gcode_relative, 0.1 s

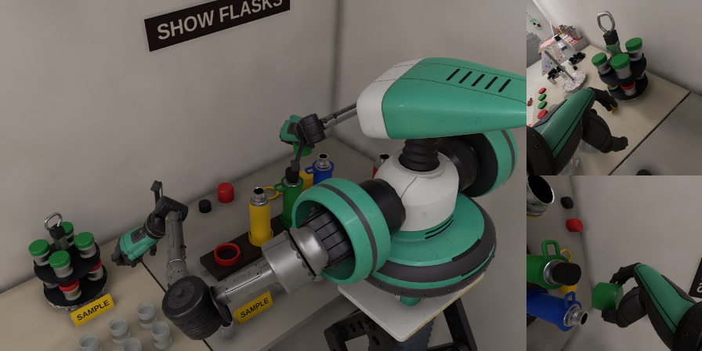R 492 -120 286, 24 -67 -70, 95 32 1, 49, tips 16 14 124, 25 78 125, 7 79 125, -10 43 56, -22 41 51. L 529 426 133, 26 -8 -96, -30 -95 0, 62, tips 15 -8 124, 24 -85 125, 7 -85 125, -10 -40 66, -22 -39 59. Base. Camera -470 718 1116, 65 -47 -60, -60 -80 -3

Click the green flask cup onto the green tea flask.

T1 G91 G1 X-5.3 Y15.8 Z-1.8 A0.0 B0.0 C0.8 S34.2
